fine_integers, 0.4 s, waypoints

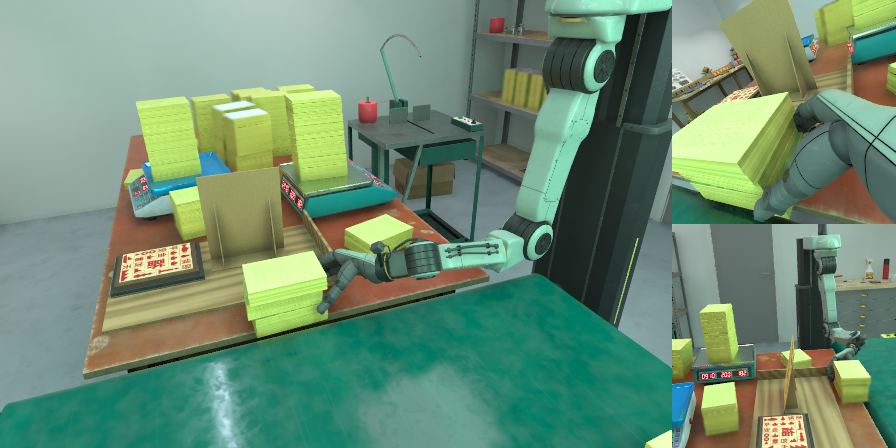R 676 -182 828, 81 -22 -55, -22 -97 7, 103, tips 19 -7 149, 27 114 150, 5 115 151, -17 113 146. Base. Camera 1111 614 1439, -48 -76 -44, -83 55 -4
67563,-18207,82762,26134,-2375,13986,10262,1943,-749,14908,2679,11356,14997,500,11490,15077,-1662,11306,14563,0,0,0

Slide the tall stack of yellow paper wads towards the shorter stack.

67552,-18222,82782,26057,-2287,14022,9071,1949,-729,14958,2673,11428,15013,585,11489,15074,-1662,11391,14563,-2,0,-2
